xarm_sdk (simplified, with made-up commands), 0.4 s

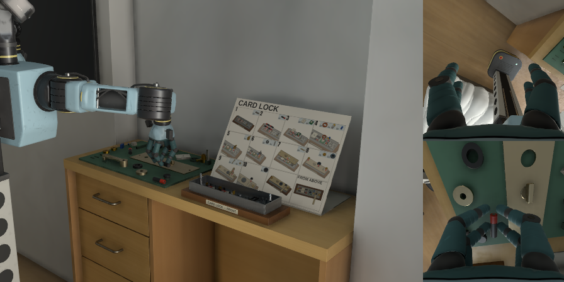R 395 -317 53, 3 8 -100, 96 -27 0, 9, tips 19 -13 131, 19 12 130, -19 14 131, -19 -13 131. L 299 301 257, 0 0 -100, 39 -92 0, 112, tips 19 66 131, 19 -66 131, -19 -66 131, -19 66 131. Base. Camera -967 -1399 613, 81 52 -27, 54 -84 0
right.set_servo_cartesian([394.8, -316.9, 52.6, 179.8, -4.8, 74.1])
right.set_gripper_position(67)
right.move_thumb(18.6, -13.1, 130.7)
right.move_index(18.6, 11.9, 129.8)
right.move_middle(-18.6, 13.8, 130.8)
right.move_ring(-18.6, -12.9, 131.0)
left.set_servo_cartesian([298.8, 301.0, 256.5, -180.0, -0.1, 22.8])
left.set_gripper_position(850)
left.move_thumb(18.6, 66.1, 131.0)
left.move_index(18.6, -66.1, 131.0)
left.move_middle(-18.6, -66.1, 131.0)
left.move_ring(-18.6, 66.1, 131.0)
base.move(0.0, 0.0, 0.0)

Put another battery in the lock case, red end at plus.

right.set_servo_cartesian([380.8, -358.2, 89.0, 177.2, -5.3, 52.6])
right.set_gripper_position(66)
right.move_thumb(18.6, -13.3, 129.8)
right.move_index(18.6, 12.0, 129.8)
right.move_middle(-18.6, 10.4, 130.3)
right.move_ring(-18.6, -9.9, 130.4)
left.set_servo_cartesian([298.8, 300.9, 256.5, -180.0, -0.1, 22.8])
base.move(0.0, 0.1, 0.0)
